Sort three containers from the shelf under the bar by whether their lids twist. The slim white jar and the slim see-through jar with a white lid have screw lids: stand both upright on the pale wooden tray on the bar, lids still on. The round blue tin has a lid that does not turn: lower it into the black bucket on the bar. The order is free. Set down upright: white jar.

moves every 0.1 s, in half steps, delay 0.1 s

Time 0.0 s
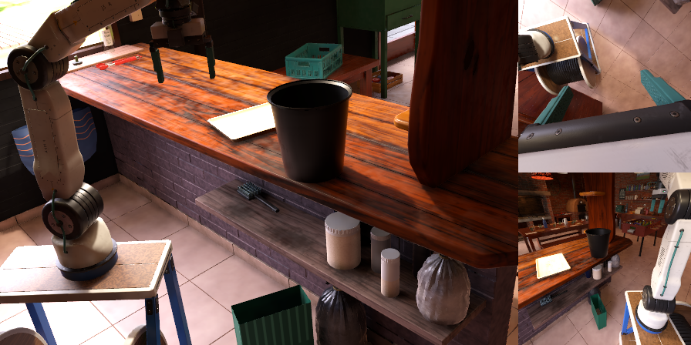C527 R445590552500600500600500493110

hold
R508514503500502498500
R523538509501508494478
R538562516501512490500
R546576519501516488500
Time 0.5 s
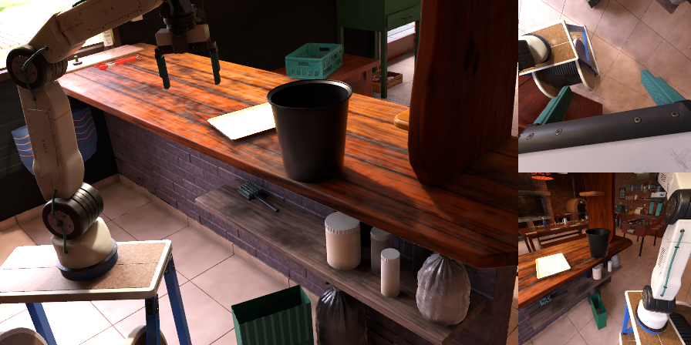C527 R449596554503600501599497489102

R551586522502518486500
R555590522502518486500
R555590522502518484500
R555592524502518484500
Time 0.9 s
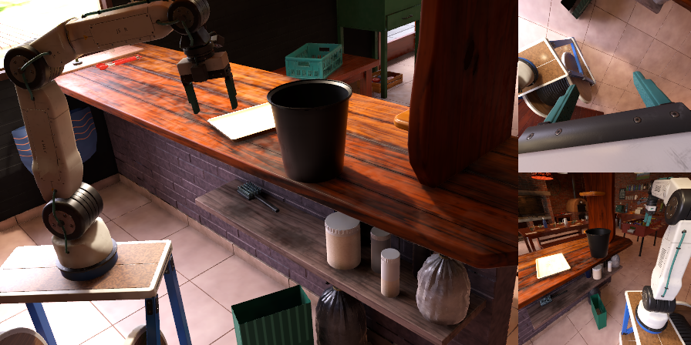C527 R460615559513599501596488476088

R553590524502518484500
R553592522502518484500
R553590522504516483500
R553592522504518483500
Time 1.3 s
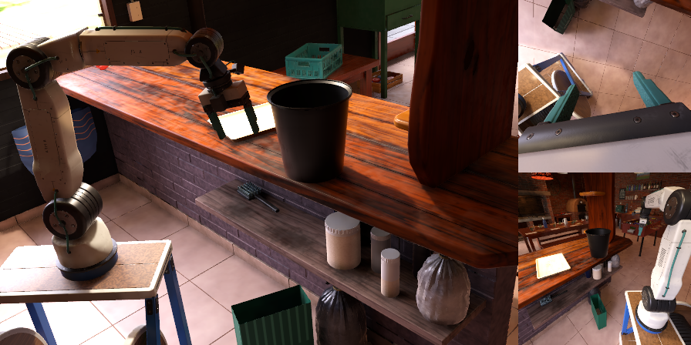C527 R472635564524597500590477463088

R553592522502518482500
R551592522502516482500
R551592522504516483500
R551590522506518483500
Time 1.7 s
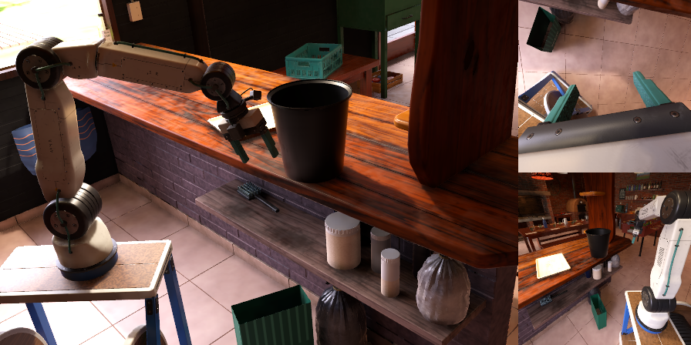C527 R483655569536593499581468451088

R551592522506518481500
R551594522506516481500
R551594522506514481500
R551592522506514481500
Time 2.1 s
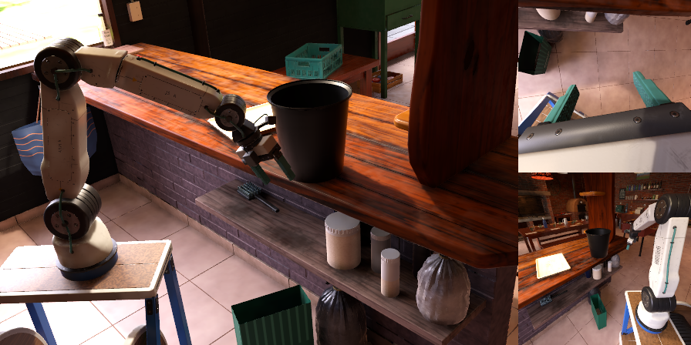C527 R494676575548588498569461440088

R549592521510514481500
R549594521512512481500
R549594521512510481500
R549594521512510481500
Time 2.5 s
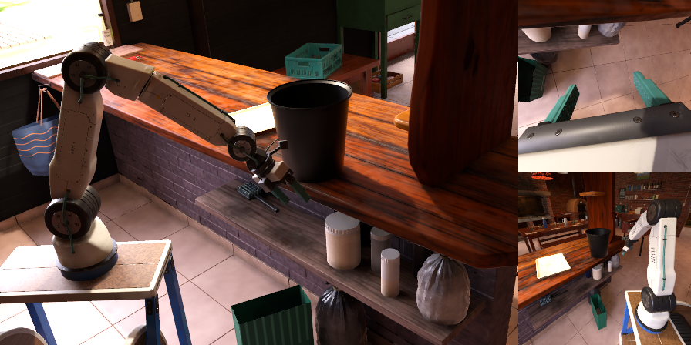C527 R505696580559581499557457430088

R549592521516510480500
R549594523518506482500
R547594521520504482500
R547594521522502481500
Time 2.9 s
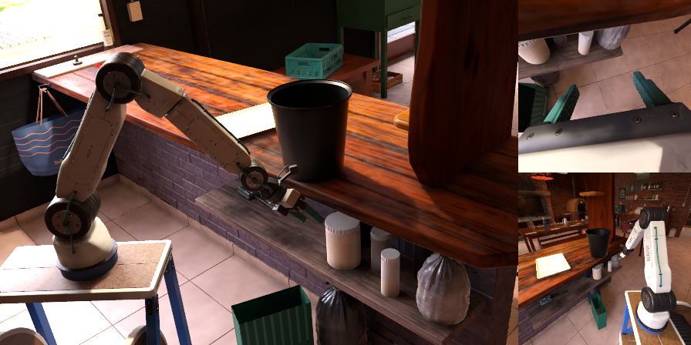C527 R515717584569572504547459422088

R547594521524502481500
R547594521526502481500
R546592519528500481500
R546594519528498483500
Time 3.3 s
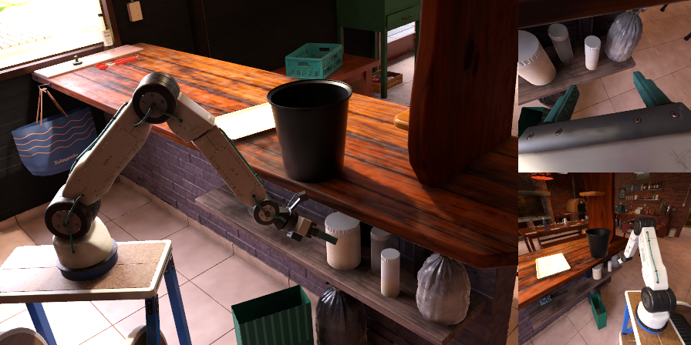C527 R525737590578560515541469414088

R546594519528498483500
R544594519530496483500
R544592517530496483500
R546592517530496483500
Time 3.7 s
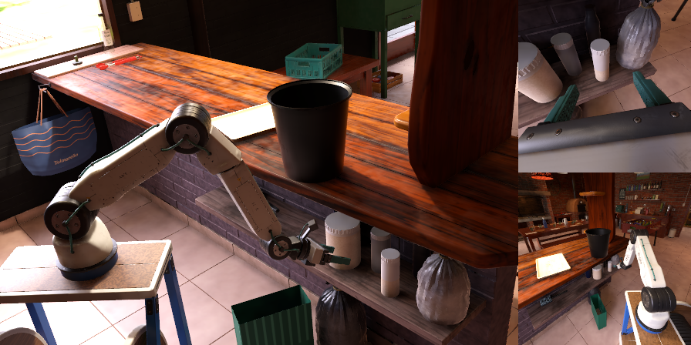C527 R535758594584546529540484410088

R546588519526496483500
R546582519524498485500
R544568517519498488500
R540552516511498493500
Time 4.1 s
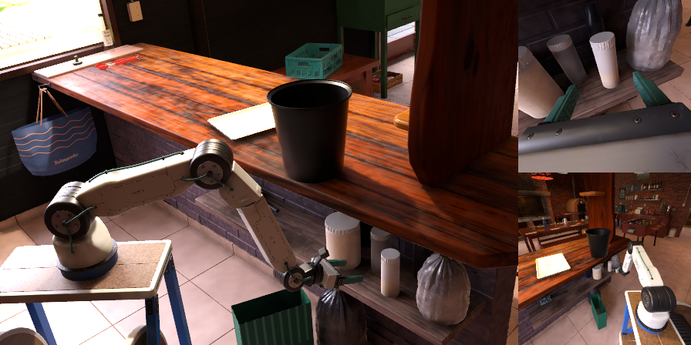C527 R545776599587530538541498409088

R529532511506500495500
R513514505502500498500
hold
hold
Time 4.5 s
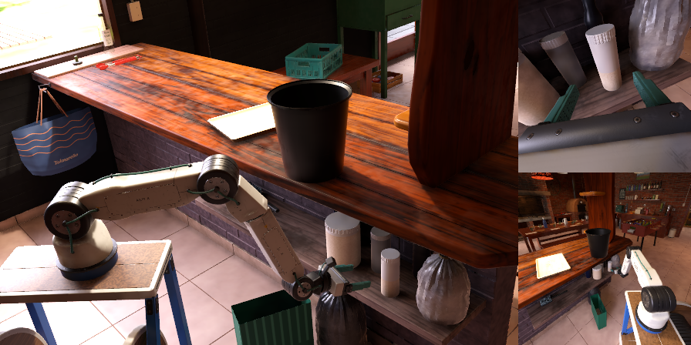C527 R550782601588526540541500409088

R504500502
R525500507
R548502515
R567504523
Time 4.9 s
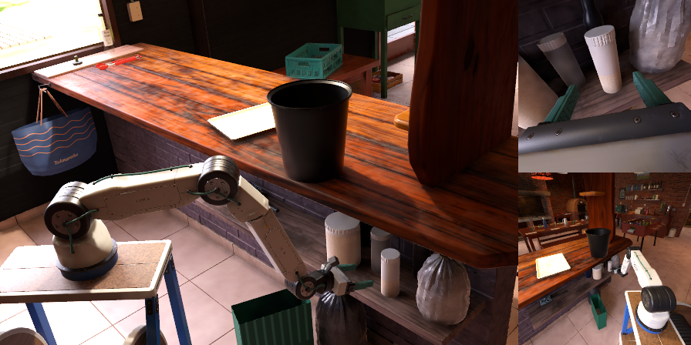C527 R554782602588526540541500409088

R578502527
R573500526
R563498525
R551500522
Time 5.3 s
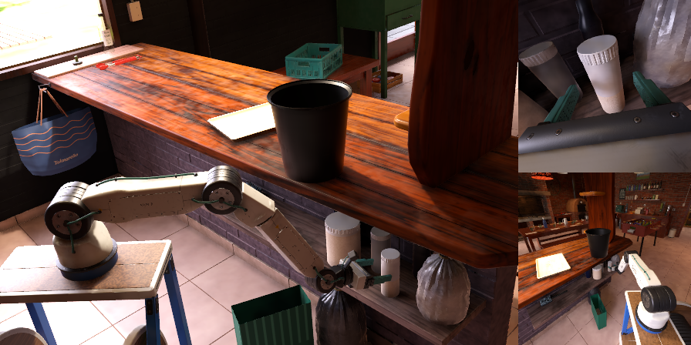C527 R570782608588526540541500409088

R540500518
R532498513
R525498511
R515500506
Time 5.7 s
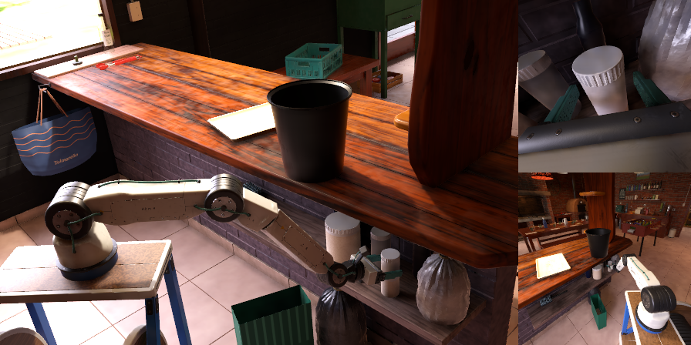C527 R578782612588526540541500409088

hold
hold
R498498500500500500460
R500498500500500500460
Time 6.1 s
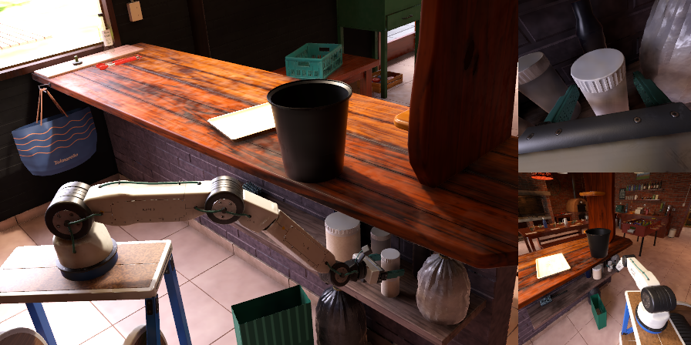C527 R579782613588526540541500409088

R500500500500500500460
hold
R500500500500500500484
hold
